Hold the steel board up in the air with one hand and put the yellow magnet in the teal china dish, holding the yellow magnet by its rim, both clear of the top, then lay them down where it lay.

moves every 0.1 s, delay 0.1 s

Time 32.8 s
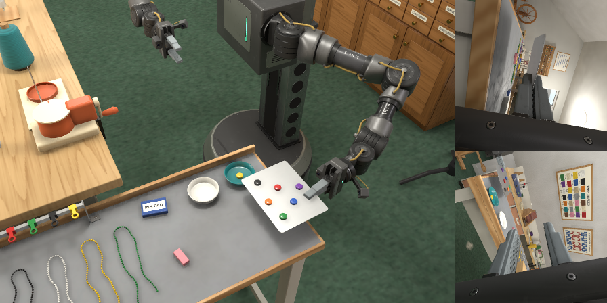C545 R461686541547500412500400500035e404667658 L554723421427501432499400500001e633697519

L505524494500492501500
L500518499500495501500
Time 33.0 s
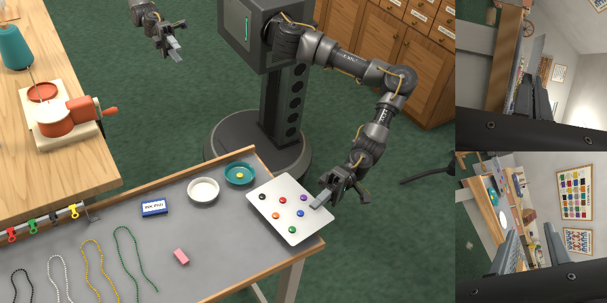C545 R461686541547500412500400500035e404667658 L557729419432500427499400500001e633701519

L499511501
L499506501
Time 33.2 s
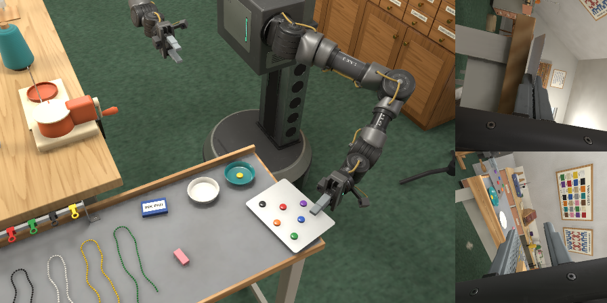C545 R461686541547500412500400500035e404667658 L557733419434500425500400500001e632703519

L500502501500500500500
L500501501500500500527
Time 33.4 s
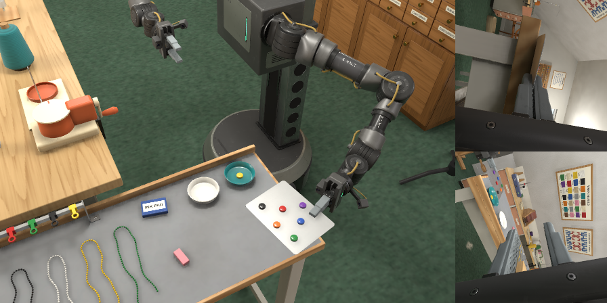C545 R461686541547500412500400500035e404667658 L557734419434500425500400500001e632704518

hold
hold
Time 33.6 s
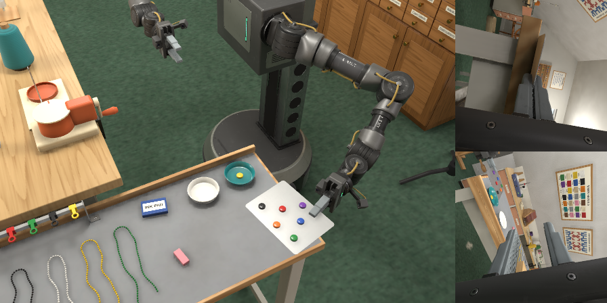C545 R461686541547500412500400500035e404667658 L557734419434500425500400500009e632704518

hold
hold
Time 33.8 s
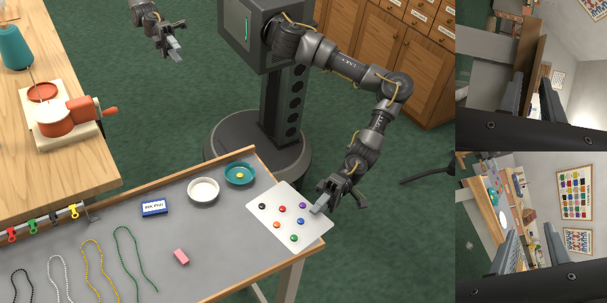C545 R461686541547500412500400500035e404667658 L557734419434500425500400500028e632704518

hold
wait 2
L503499504501500499500
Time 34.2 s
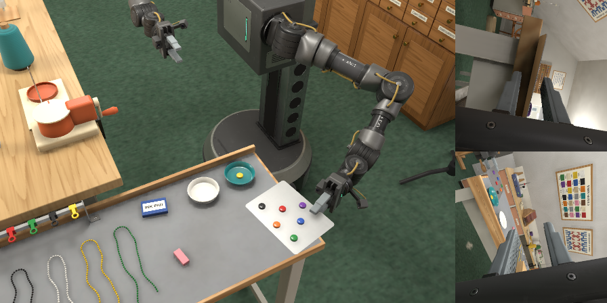C545 R461686541547500412500400500035e404667658 L557734419434500425500400500028e632704518

L508499509502500498500
L515499518503500497500
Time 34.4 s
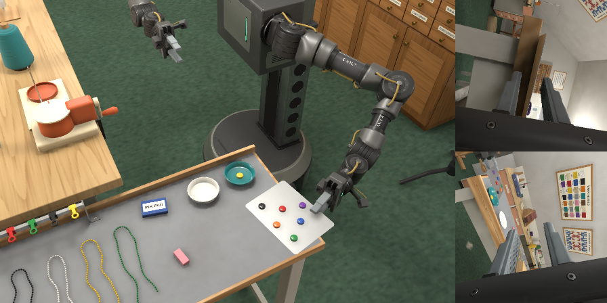C545 R461686541547500412500400500035e404667658 L558734420434502425499400499028e633702520

L520499523505500496500
L520495523507500494500
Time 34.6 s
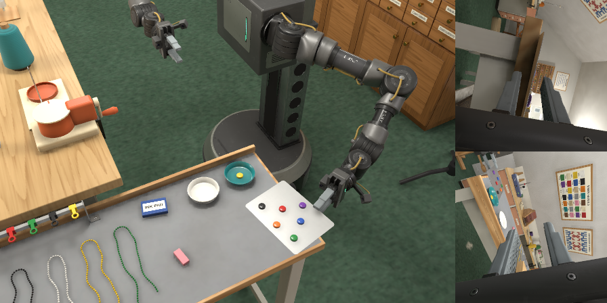C545 R461686541547500412500400500035e404667658 L562734425435506425496400496028e636698525

L515490518509500493500
L508484510511500491500
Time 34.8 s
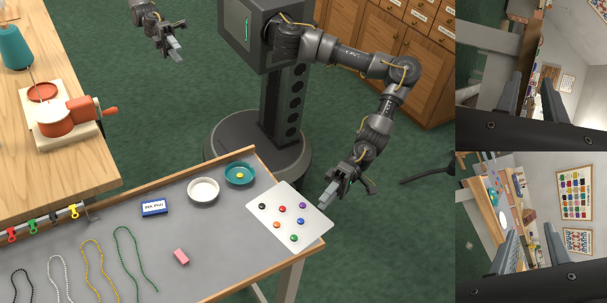C545 R462686541547500412500400500035e404667658 L565732429435514425491401489028e639691528

L502480504512500489472
L494481499513501488500
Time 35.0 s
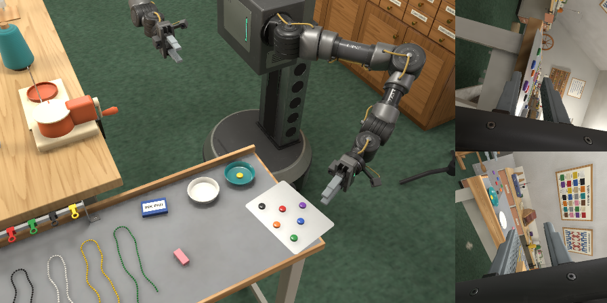C545 R461686541547500412500400500035e404667658 L566728430437525427484403481028e638680529

L488486496514501487500
L482492493515500487500
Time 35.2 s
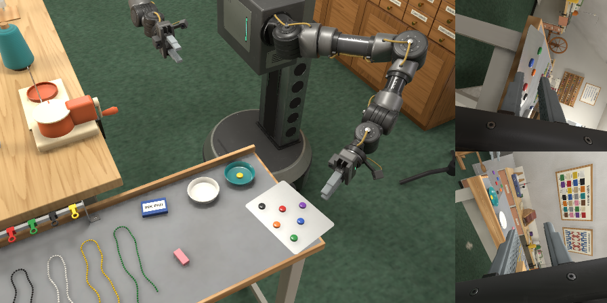C545 R461686541547500412500400500035e404667658 L564725429439538430475407472006e635669526

L480497492514500487500
L478500492514500488500
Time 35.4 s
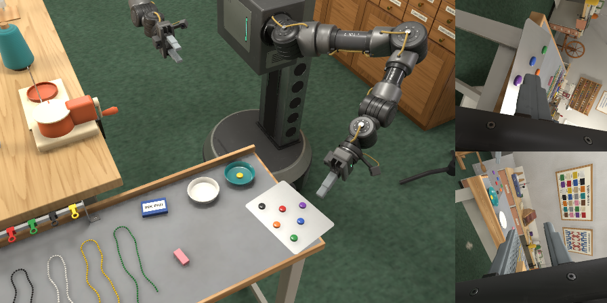C545 R461686541547500412500400500035e404667658 L560724428443550435467414462000e630662521

L478501493514500488500
L477501493514500488500
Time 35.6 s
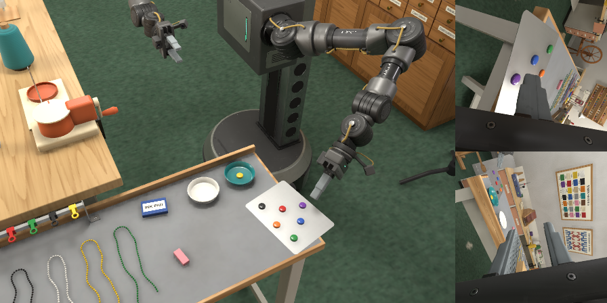C545 R461686541547500412500400500035e404667658 L555724426448561441460421454000e624656515

L477501492514500487500
L479502492513500488500
